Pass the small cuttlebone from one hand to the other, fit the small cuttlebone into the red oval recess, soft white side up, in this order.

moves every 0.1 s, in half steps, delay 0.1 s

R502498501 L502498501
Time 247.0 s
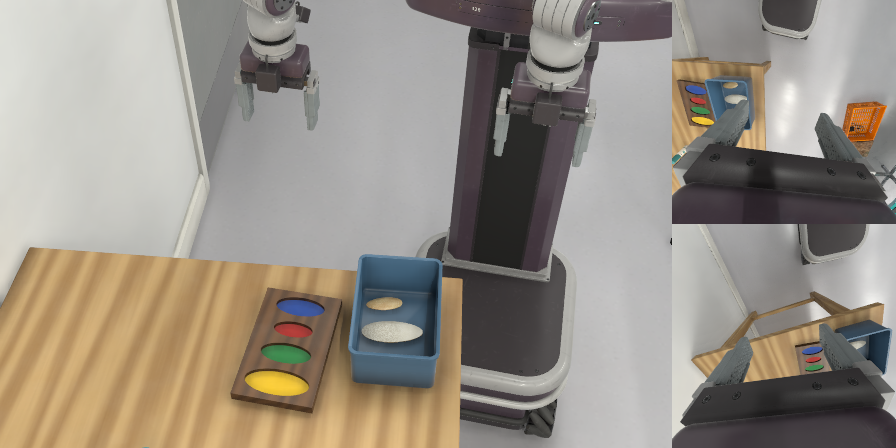C547 R472722518500600500597500476094e501606544 L565705477500600500597500476094e594596514

R502504501 L502504501
R502518501e499520498 L502518501e499520498
R502534501e500536500 L502534501e500536500
R502542501e500544500 L503544503e500544500
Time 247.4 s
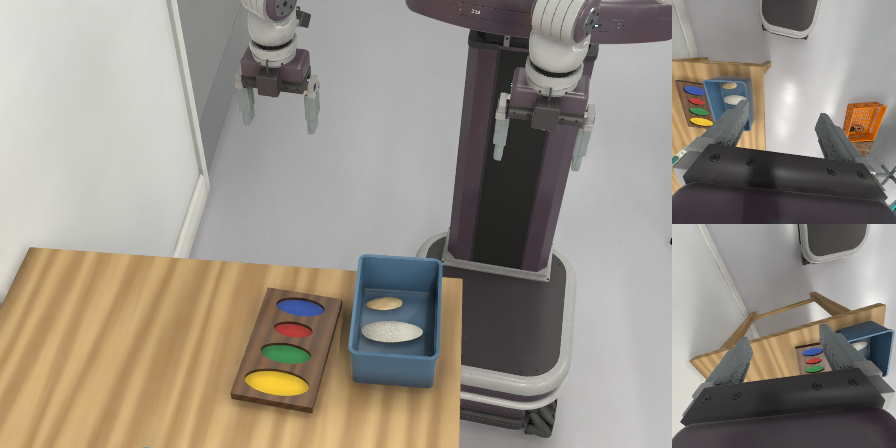C547 R472726518500600500597500476094e500611544 L565709477500600500597500476094e594600513

R502542501e499542498 L502542501e499542498
R502536501e500540500 L502538501e500540500
R502522501e503528503 L502524501e503530503
hold
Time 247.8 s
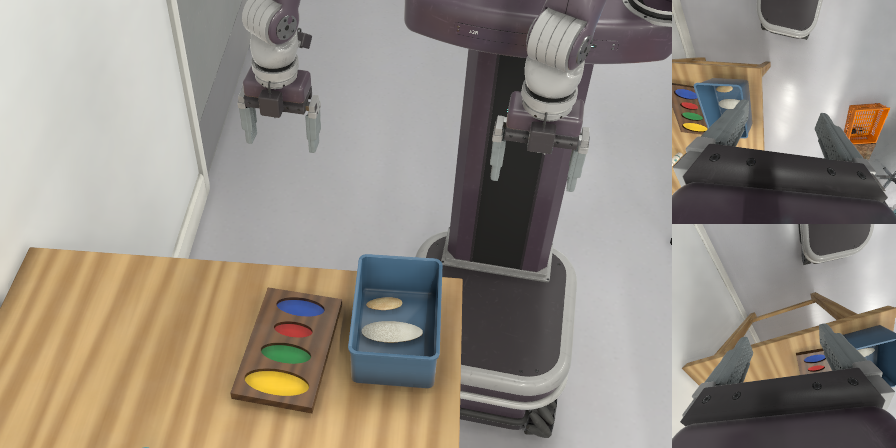C547 R472734518500600500597500476094e501619544 L565717477500600500597500476094e594609514

L503498503
hold
hold
hold
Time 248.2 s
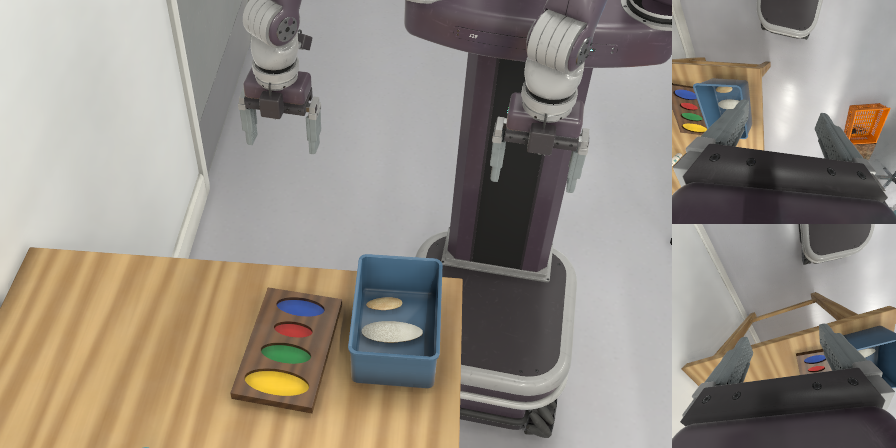C547 R472734518500600500597500476094e501619544 L565717478500600500597500476094e594609514

L489502499500510500500
L476508497498520501500
L463512494499528502500
R501498502 L456516492499534502500
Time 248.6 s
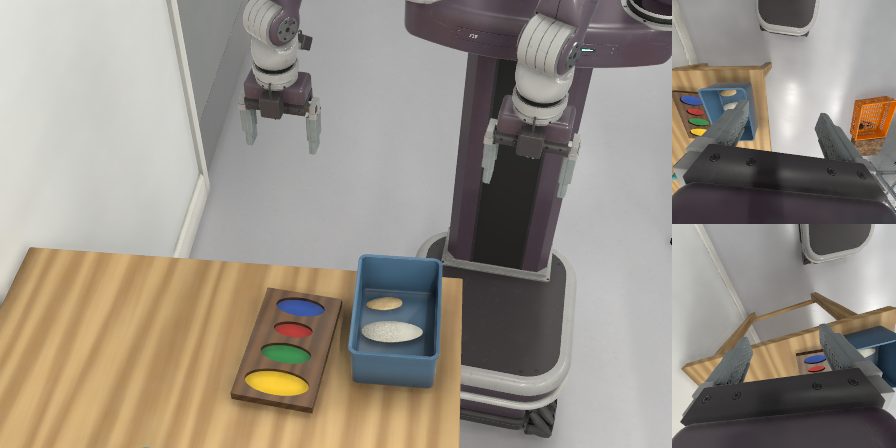C547 R472734518500600500597500476094e501619544 L560719477500600500593500463094e591611513

L452518492499536502500
L452522493499536502500
L452524493499536502500
L452526493499536502500
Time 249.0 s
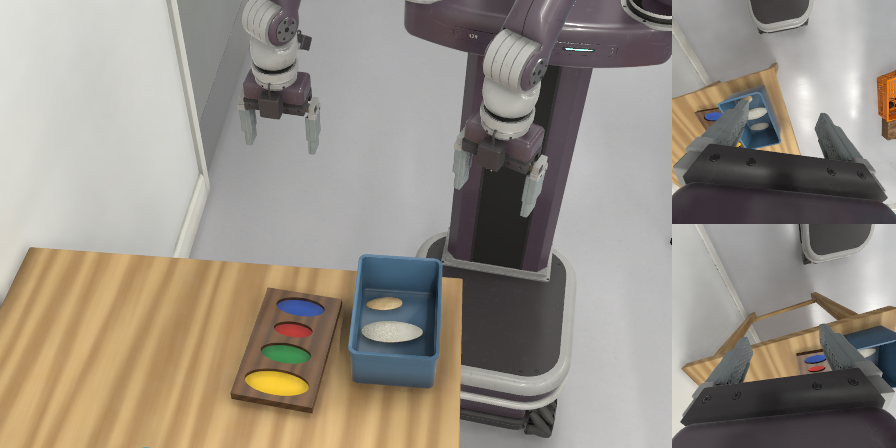C547 R472734518500600500597500476094e501619544 L549724475499600500580500439094e584618510

L452528493499536502500
L452530492499536502460
L452532492499536502460
L454534493499536502460
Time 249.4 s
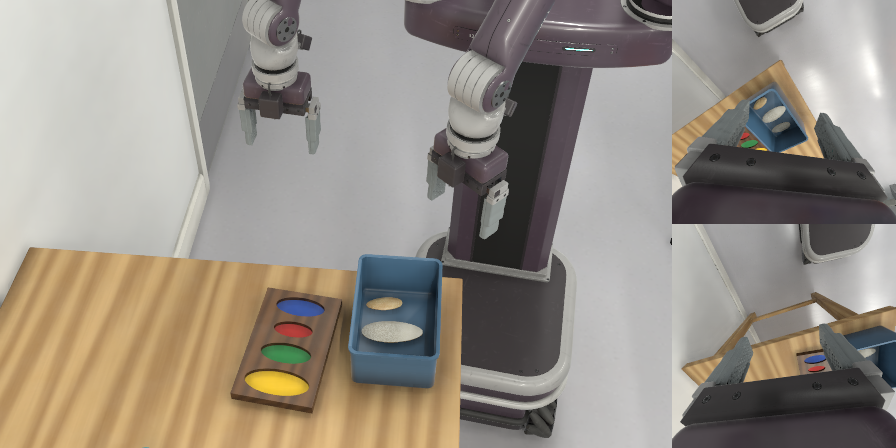C547 R472734518500600500597500476094e501619544 L538731473498600500560501420062e577627507

L452536493499536502474
L452538493499536502500
L454540493497536505500
L452542492497536505500
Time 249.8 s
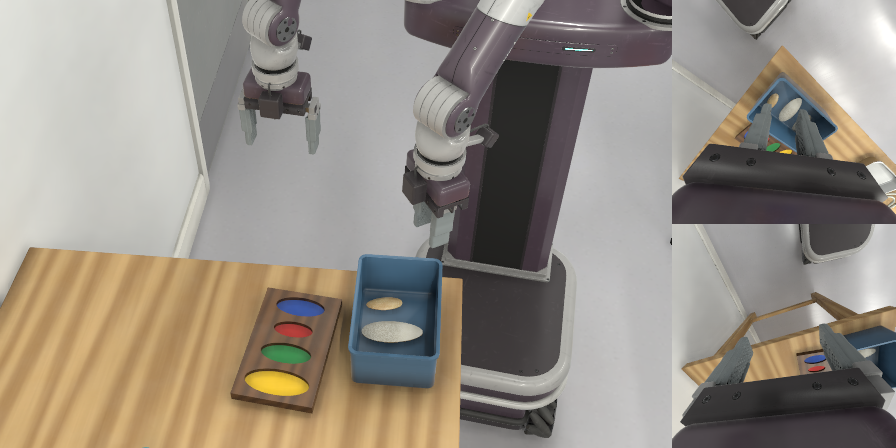C547 R472734518500600500597500476094e501619544 L527740471497600500536501407036e570638505

L452546493499536502500
L454546493499536502500
L458544494499532502500
L465536494497526503500
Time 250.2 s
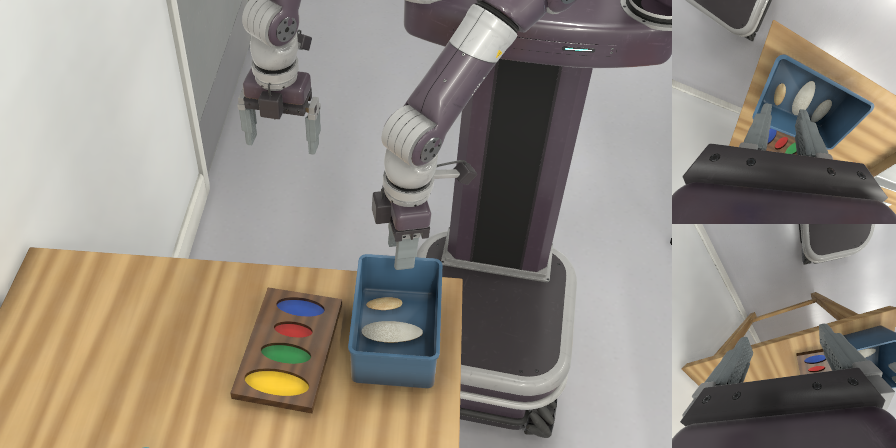C547 R472734518500600500597500476094e501619544 L516750469496600501510501401036e564654504

L476526497497518503500
L485518498499512502500
L494508500
L500502500501502502500
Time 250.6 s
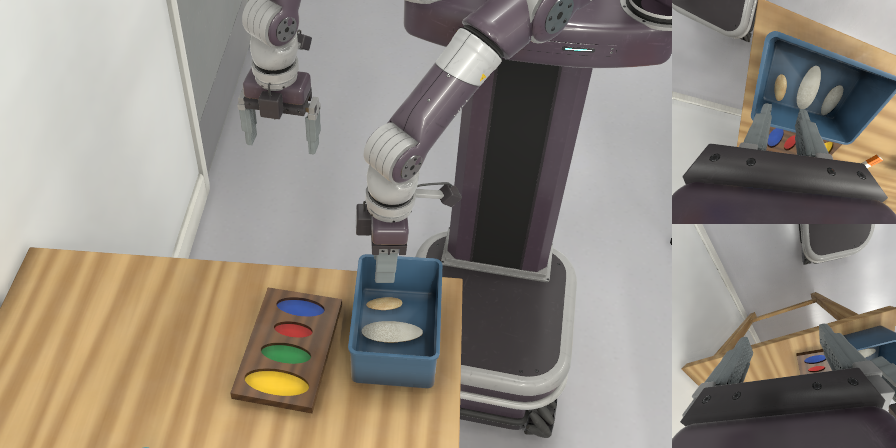C547 R472734518500600500597500476094e501619544 L512754469496600500500500400036e563661504

L502498501
hold
L502500501498500501500
L504510501498502499500
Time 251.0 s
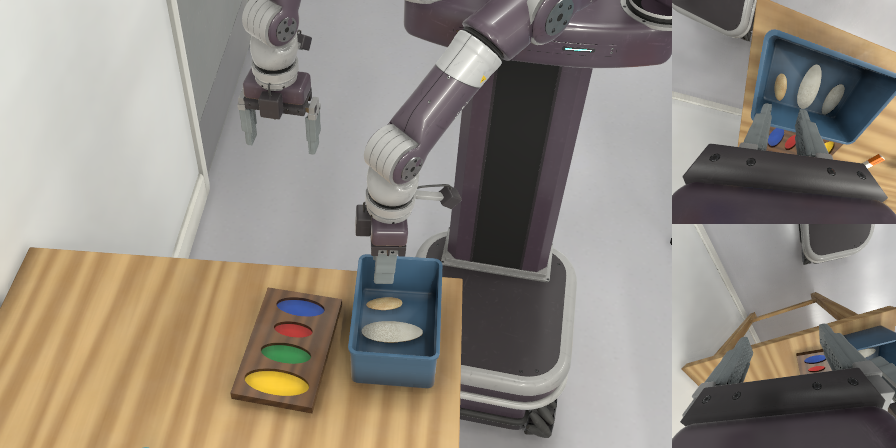C547 R472734518500600500597500476094e501619544 L512755469495600500500500400036e563661504

L504522501
L502540501
L502556501
L503564503
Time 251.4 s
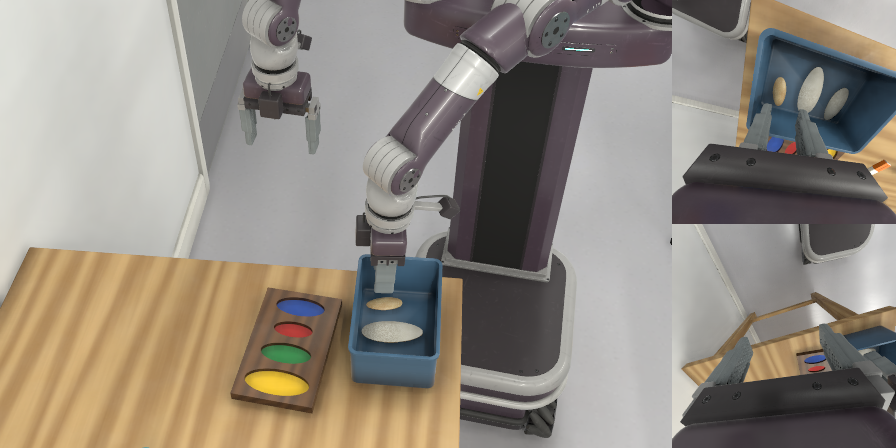C547 R472734518500600500597500476094e501619544 L512763469496600500499500400036e562670504

L504562505
L502550508
L502536508
L502524506
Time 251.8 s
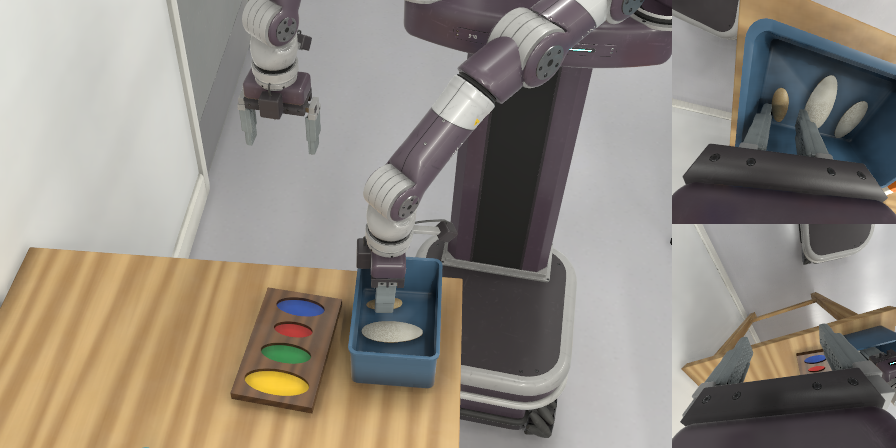C547 R472734518500600500597500476094e501619544 L512775470496600500499500400036e563681505

L501514504
L503506503
hold
hold
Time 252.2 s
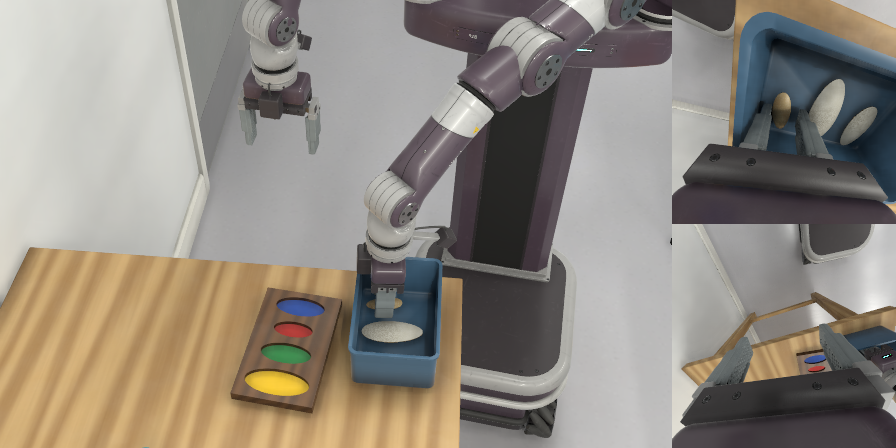C547 R472734518500600500597500476094e501619544 L512777470496600500499500400036e563684505

hold
hold
L503496503
L506494505
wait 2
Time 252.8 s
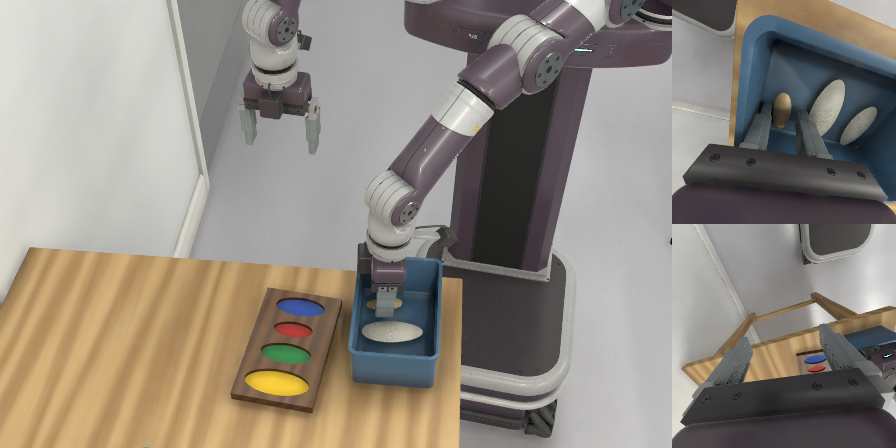C547 R472734518500600500597500476094e501619544 L513777470496600500499500400036e563682505

hold
L500500500500502500500
L500502500
L502504501
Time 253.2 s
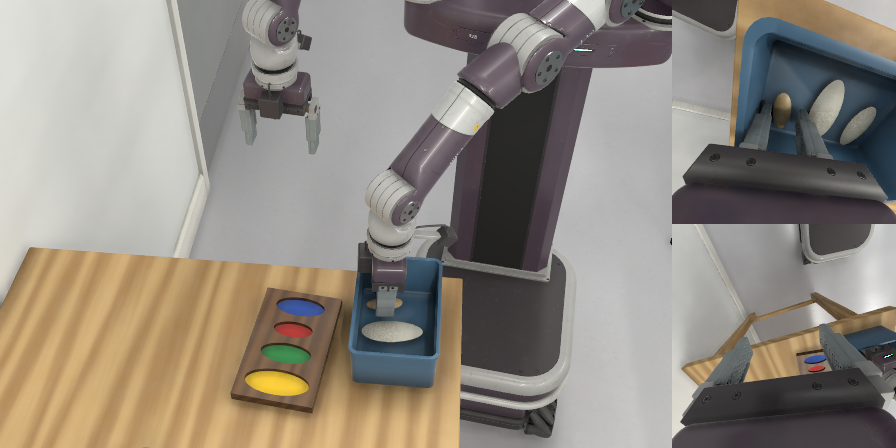C547 R472734518500600500597500476094e501619544 L512777470496600500498500400036e563684505

L502506501
L502506501
L502506501500500500500
L502506501
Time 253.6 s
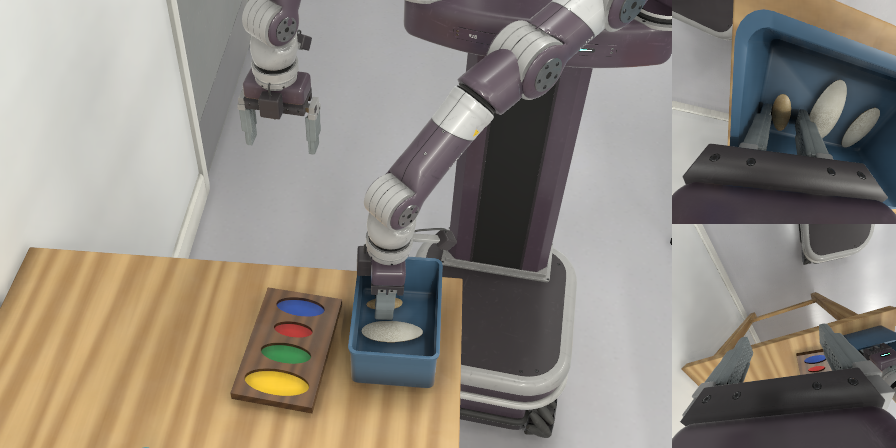C547 R472734518500600500597500476094e501619544 L512779470496600500498500400036e563687506

L502506501
L503498503
hold
hold
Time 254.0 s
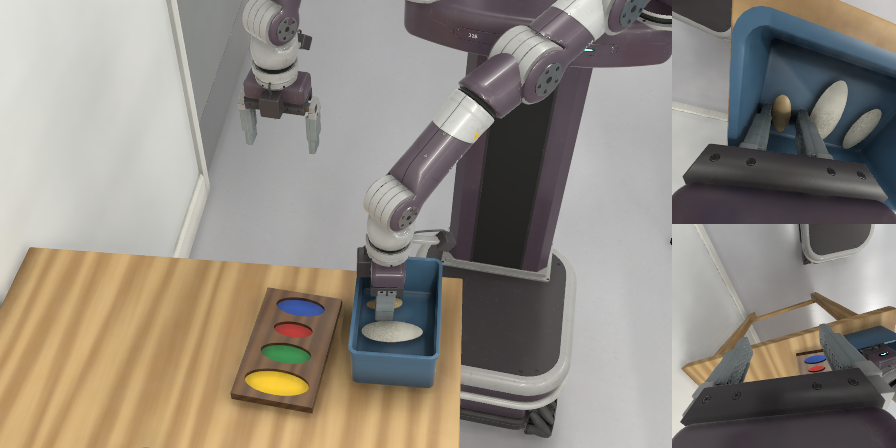C547 R472734518500600500597500476094e501619544 L512779470496600500498500400036e563687506

L502498501
hold
hold
L502498501500492500500
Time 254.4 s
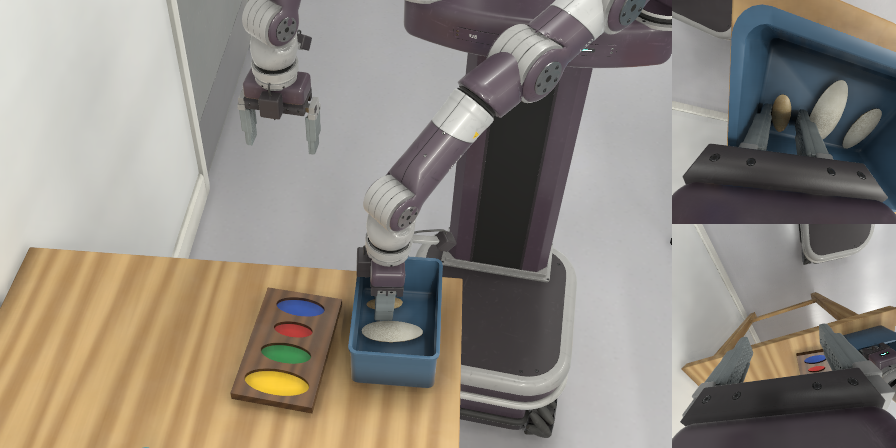C547 R472734518500600500597500476094e501619544 L512779470496600500498500400036e563687506

L502498501500486500496
L502498501500490500500
hold
hold
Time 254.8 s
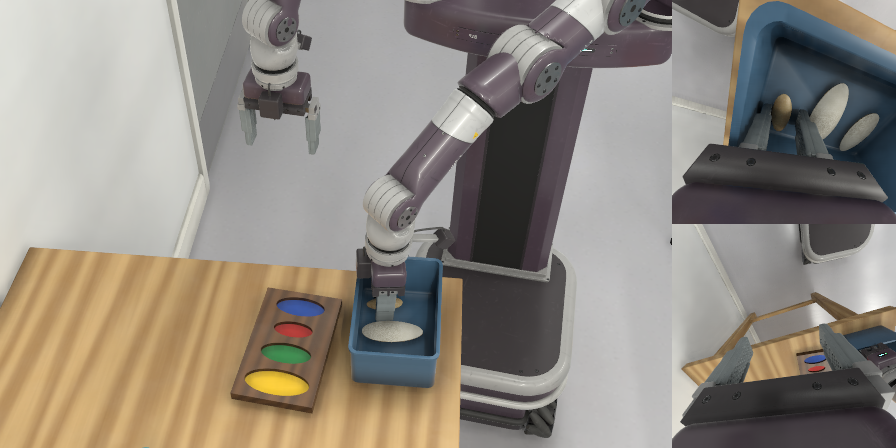C547 R472734518500600500597500476094e501619544 L512779470496600500505500400036e563687506

hold
L502498501500500500496
hold
L502498501498500501496
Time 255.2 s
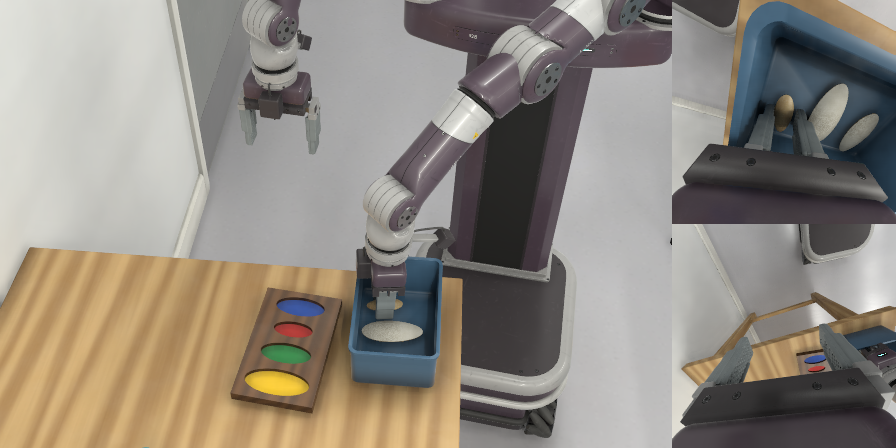C547 R472734518500600500597500476094e501619544 L512779470497600500505500400029e563688506

hold
L503498503500500500496
hold
hold
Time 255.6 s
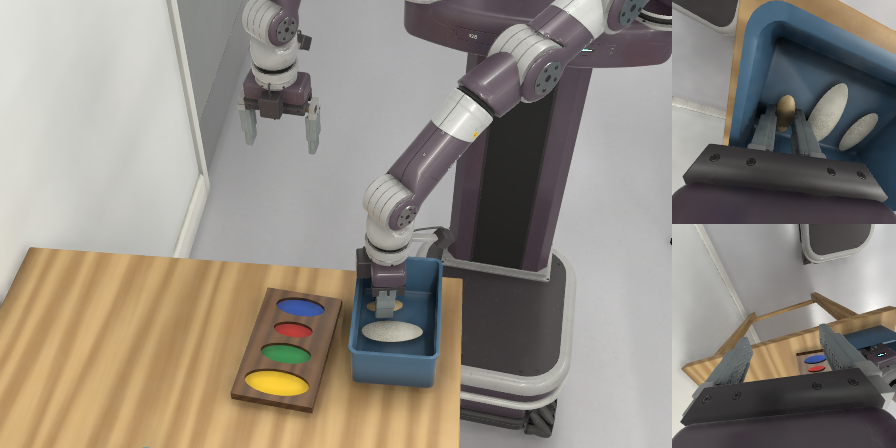C547 R472734518500600500597500476094e501619544 L512779470497600500505500400024e563687506

L502498501
L502498501500500500506
hold
hold
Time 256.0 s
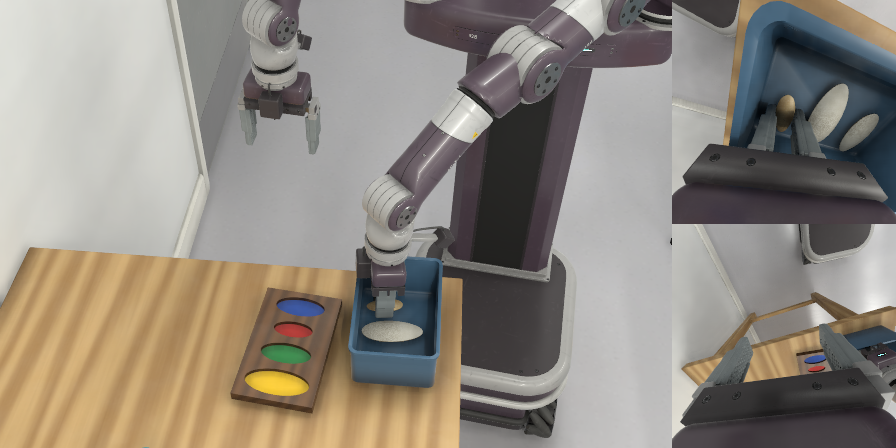C547 R472734518500600500597500476094e501619544 L512779470497600500505500400024e563688506

L508486498
L511470495499500502500
L516442491497500505500
L520420490493500506500
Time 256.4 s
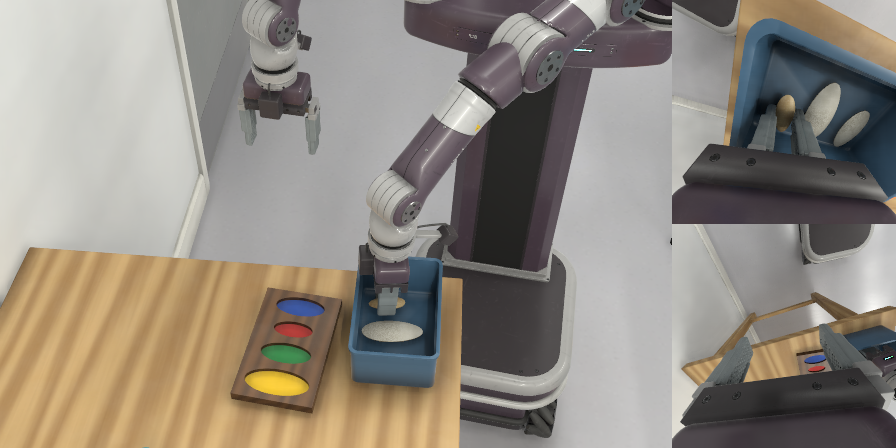C547 R472734518500600500597500476094e501619544 L514773469494600498505499400024e563675504

L519410492490500507500
L513410494488500510500
L511424495490500509500
L510446497493500506500
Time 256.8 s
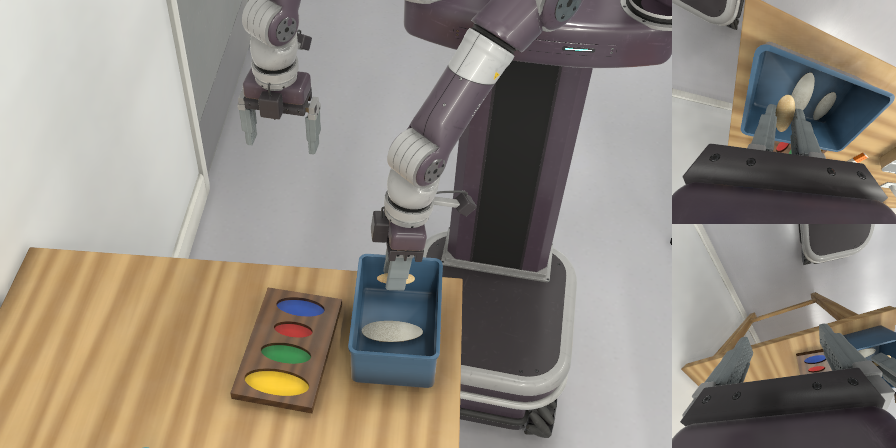C547 R472734518500600500597500476094e501619544 L517755467487599490505491401024e566652505

L504470499
hold
hold
hold
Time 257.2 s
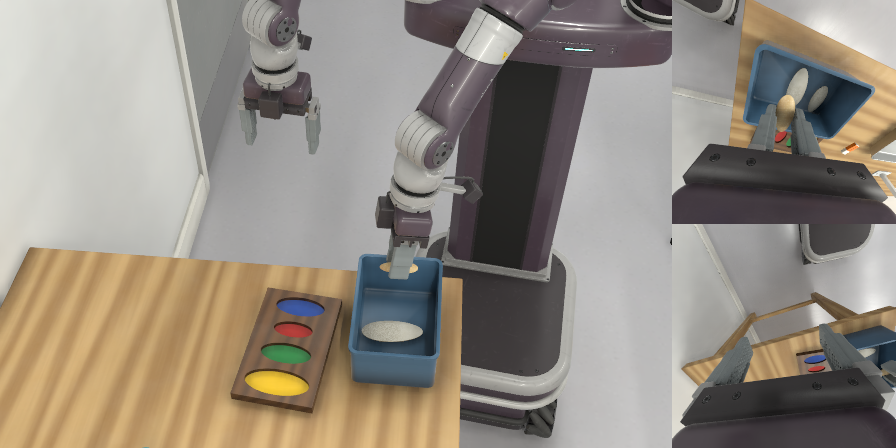C547 R472734518500600500597500476094e501619544 L517751467486598489505490401024e566649505

R500496494493498506500 L503494503495504506500
R499494482487496512500 L503488503488508510500
R495490470481496520500 L504480505484514515500
R495488462476494524500 L504476507479518519500
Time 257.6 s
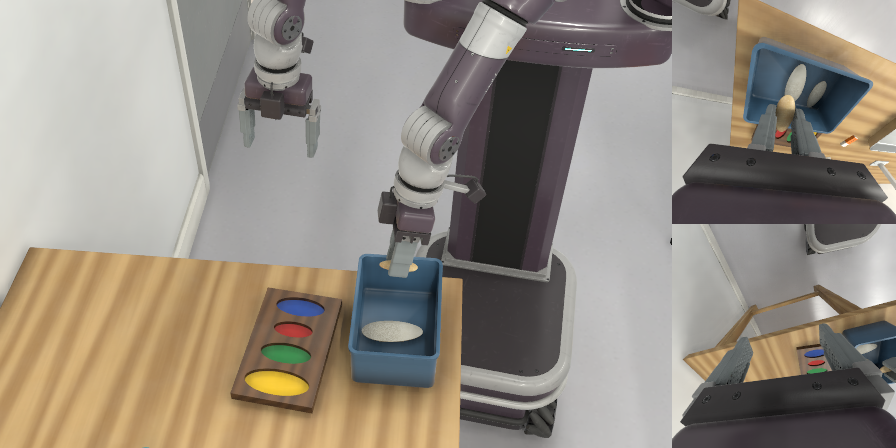C547 R471733514491599491597507478094e503618545 L517749467478596483500483402024e568644507

R492486459472494525500 L504476507476520518500
R492488459473494527500 L502478508474520518500
R492490459473494527500e510502497 L502478506474520518500
R494488458471492523500 L503476503474518518500
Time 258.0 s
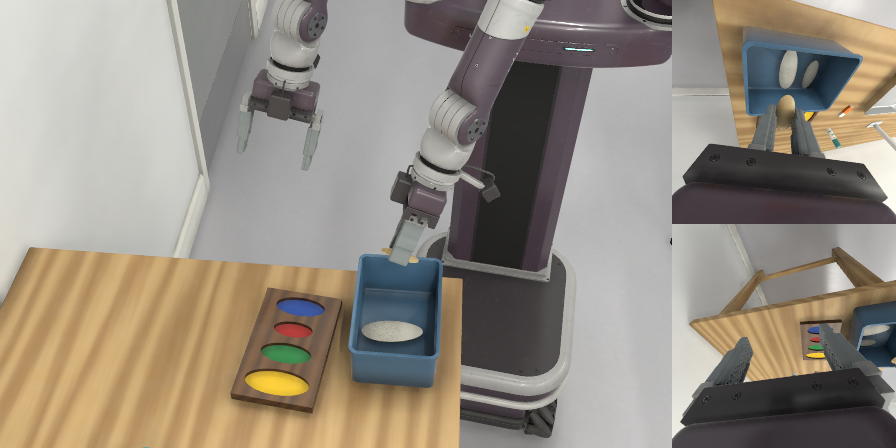C547 R469731505473592471596521480094e507617546 L517745468461587470489463408024e571637510

R498488459468492520500 L505476503481520520500
R506488458466492512500 L504474507492526521500
R520488461468490499500 L503472510502530520500
R529490464471486486500 L503472510506532519500
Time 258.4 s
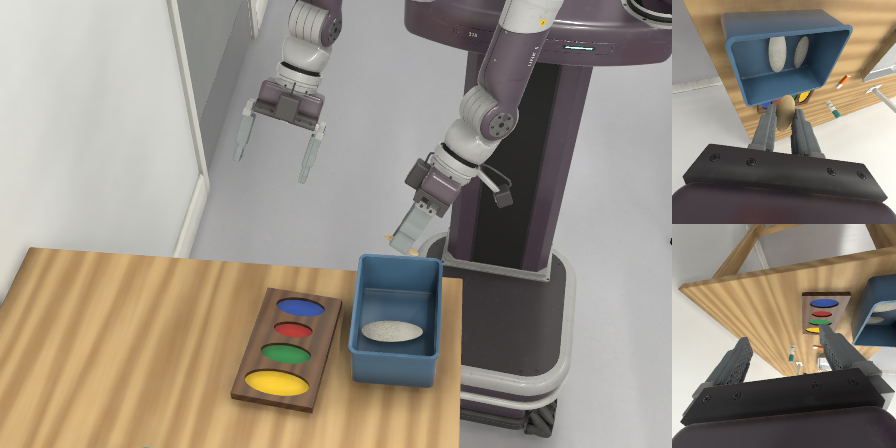C547 R469729495468580450595525480094e507619545 L518739469443578472479454414024e576633508

R534490469472482477500 L502474508507534517500
R538490474477482471500 L504476507507534517500
R538490480479480471500 L506476507508532519500
R537490483481480470480 L506476507506532519500
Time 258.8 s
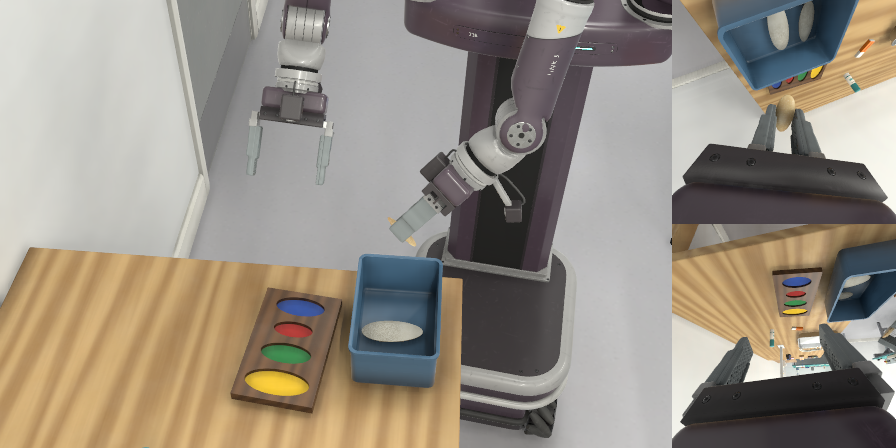C547 R476727489490574433599504490094e499619544 L518734471429570492464455418024e581632500

R538490487481480470500 L504478507502532520500
R536492489481480470500 L504480507501530523500
R534492490481480472500 L504480505499528525500
R533490490481478472500 L504484505499528525500
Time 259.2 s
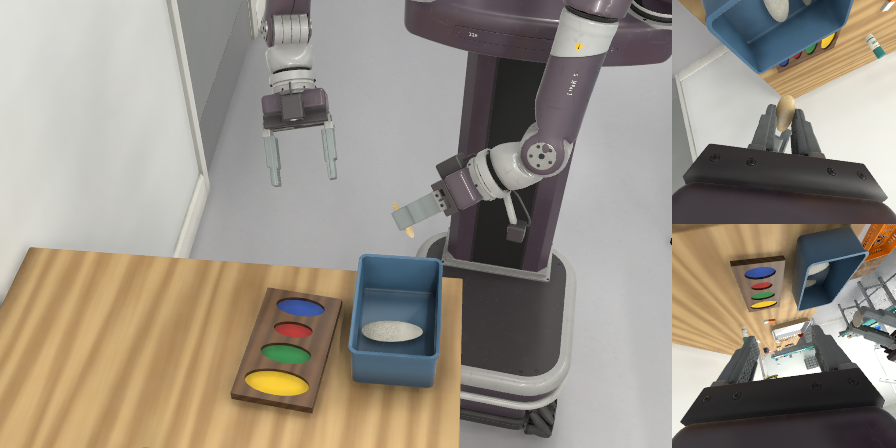C547 R484726486516563424598483506074e491623543 L518729473419557510454449427024e586636494

R533490492481478472500 L504484505497528526500
R536492495481478472500 L504484505498526528500
R536494495480478475500 L504486505496526528500
R539494497480478475500 L504488507496526528500
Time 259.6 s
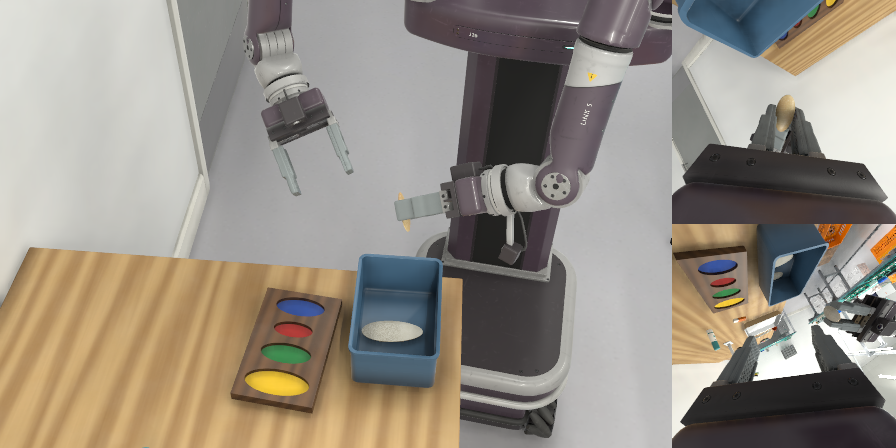C547 R491724484540547421591466525074e483631541 L519726474413541527452438438024e588643489

R539492497482478474500 L504488507496524528500
R543492496482476474500 L504488507497524530500
R546494494482476476500 L504490505495524531500
R548494494480476477500 L502492506495522531500
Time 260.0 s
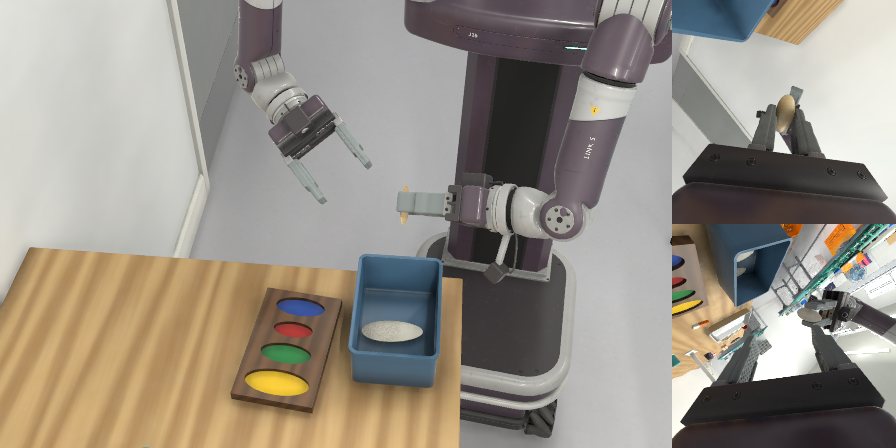C547 R500723483560527425577455546074e479641537 L519724476412523543456426449024e590654485

R550494493482476476500 L502492508497522530500
R552496493484476475500 L502494508497520530500
R550498493486478481500 L502496508497518526500
R542498494487484485500 L504496505498514521500
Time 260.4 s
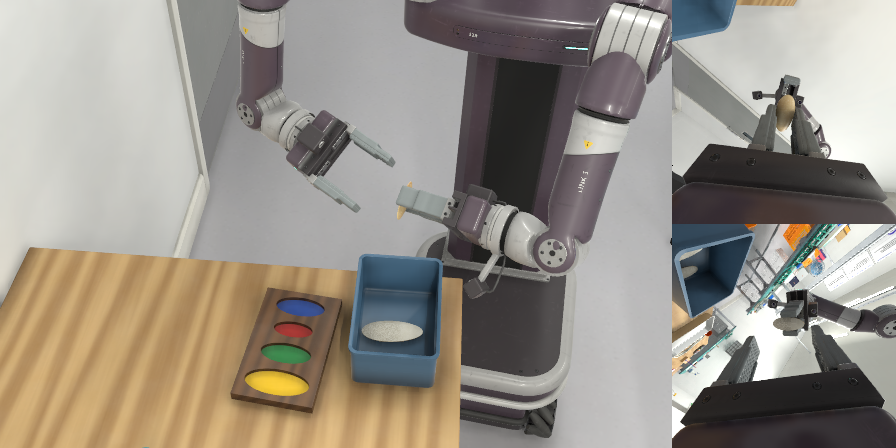C547 R511723480576507436559450564074e480652530 L519723477417506556465417457024e589667483

R530496495493490490500 L503496503498508515500
R520498498496492493500 L501498504498504509500
R513498500 L501498504499502504500
hold
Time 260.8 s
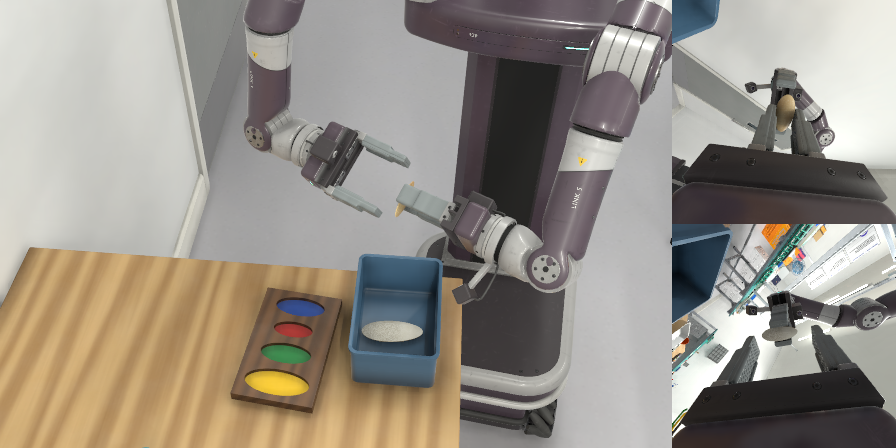C547 R515723479580500441551450569074e481656526 L519723477420500559470414460024e589672483

hold
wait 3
R502496501
R505496503
L503498503
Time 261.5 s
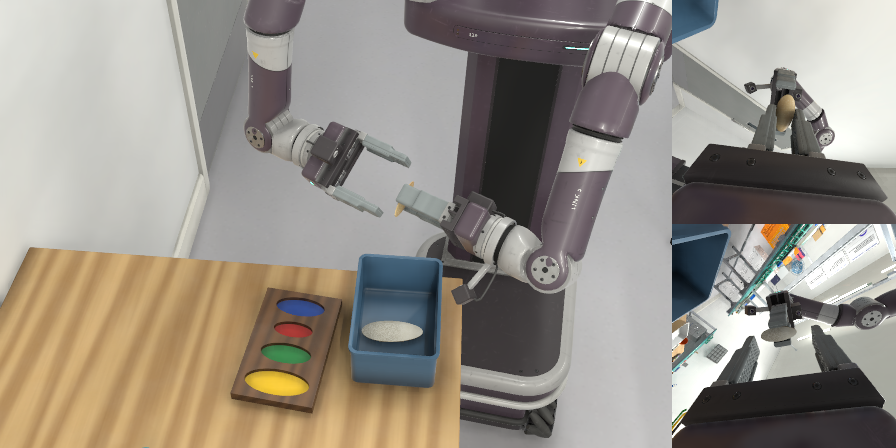C547 R515723479580500440552450569074e481656526 L519723477419500559470414459024e589672483

R502498501
hold
R502498499
R508500491498498499500
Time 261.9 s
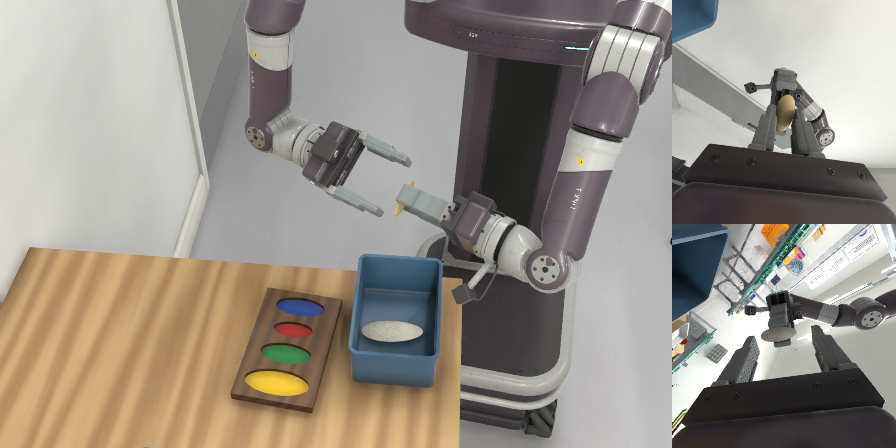C547 R515723479580500440552450569074e481656526 L519723477419500559470414459024e589672483

R513500481 L502498501
R516500476498496501500
R516500478498496501500
R514500485
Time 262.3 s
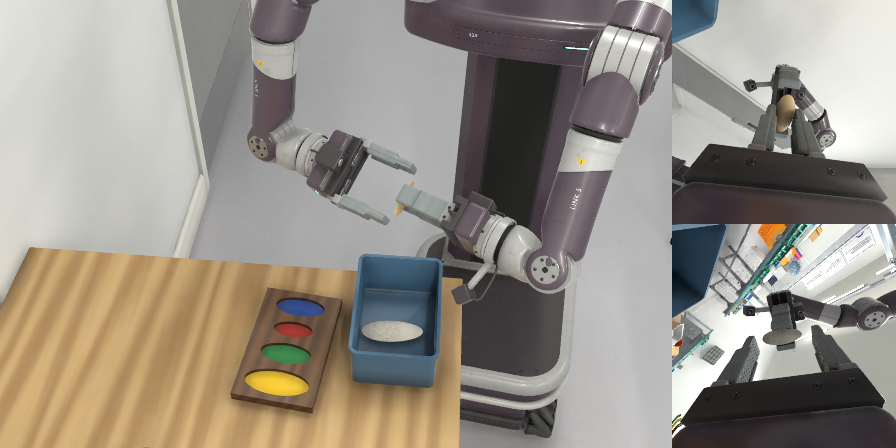C547 R518723474582499443549451572074e484658523 L519723477419500559470414459024e589672483

R511498495
R506498500
hold
R502498501500500500496
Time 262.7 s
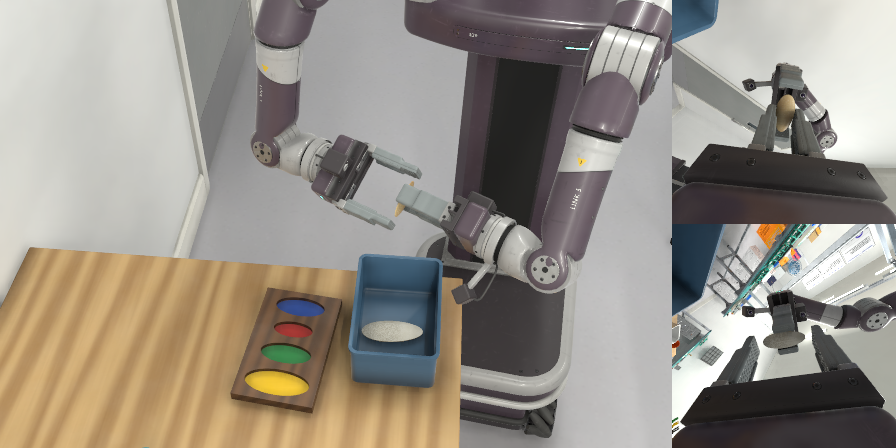C547 R519723473582499443549451572074e485658522 L519723477419500559470414459024e589672483

hold
R502498501500500500496
hold
R502498501500500500496
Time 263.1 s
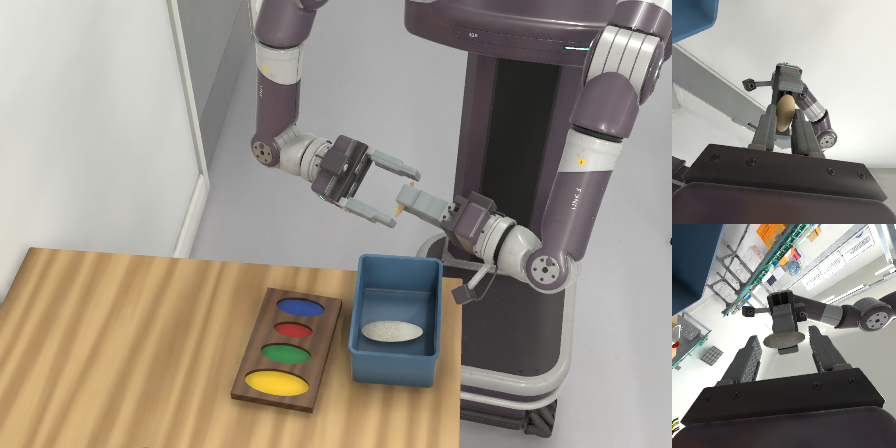C547 R519723473582498443549450572067e485658522 L519723477419500559470414459024e589672483

hold
R502498501500500500496
hold
R502498501500500500496
